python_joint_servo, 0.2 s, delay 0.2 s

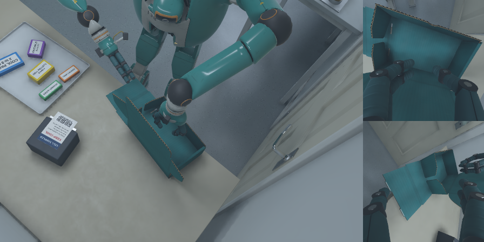R joints 97 68 -106 130 11 -12 95, 397 -19 943, 27 78 -56, 52 37 77, 126, tips 0 -75 146, 12 74 147, -12 74 147. L joints 125 54 -124 86 -54 62 115, 530 206 980, 0 -1 -100, 22 98 0, 34, tips 0 26 146, 12 -25 147, -12 -25 147. Torso joints 473. Base. Camera 982 274 1963, -45 -4 -89, -40 90 17
right.servo_j([1.686, 1.179, -1.858, 2.263, 0.193, -0.203, 1.655])
right.gripper.move(0.126)
right.move_thumb(0.000, -0.075, 0.146)
right.move_index(0.012, 0.074, 0.147)
right.move_middle(-0.012, 0.074, 0.147)
left.servo_j([2.178, 0.940, -2.172, 1.499, -0.945, 1.085, 2.009])
left.gripper.move(0.034)
left.move_thumb(0.000, 0.026, 0.146)
left.move_index(0.012, -0.025, 0.147)
left.move_middle(-0.012, -0.025, 0.147)
torso.move(0.473)
base.move(0.000, 0.000, 0.000)

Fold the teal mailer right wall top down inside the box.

right.servo_j([1.687, 1.178, -1.858, 2.263, 0.194, -0.203, 1.655])
right.move_thumb(0.000, -0.076, 0.145)
right.move_index(0.012, 0.074, 0.146)
right.move_middle(-0.012, 0.074, 0.146)
left.servo_j([2.178, 0.941, -2.172, 1.499, -0.946, 1.084, 2.009])
left.move_index(0.012, -0.025, 0.146)
left.move_middle(-0.012, -0.026, 0.147)
base.move(-0.010, 0.061, -0.095)
